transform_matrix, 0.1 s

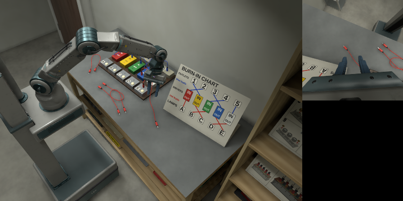R 469 -378 193, -33 -17 -93, -45 89 0, 34. Base. Camera -138 -1042 1164, 44 49 -75, 74 -67 -1
matrix: -0.831 -0.447 -0.332 0.469 -0.415 0.895 -0.165 -0.378 0.371 0.001 -0.929 0.193; gripper: 0.034
base: 0.000 0.000 0.000

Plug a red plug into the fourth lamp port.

matrix: -0.692 -0.603 -0.397 0.459 -0.521 0.798 -0.304 -0.404 0.500 -0.004 -0.866 0.158
